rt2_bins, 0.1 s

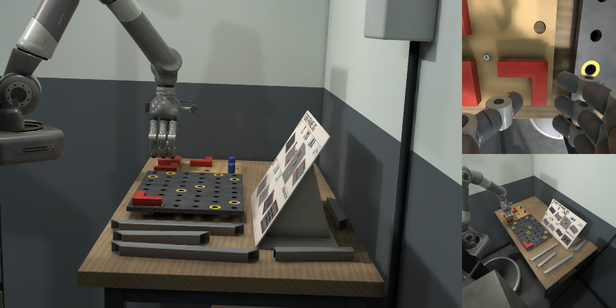R 501 -75 75, -3 -4 -100, -65 -76 5, 38, tips 0 -32 176, 30 29 178, 0 29 178, -30 29 178. Base. Camera -561 -1752 483, 61 77 -21, 79 -62 4

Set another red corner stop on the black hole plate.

0 128 127 120 128 128 130 191 128 128 128 128 128 128 128 128 128 128 128 128 128 128 128
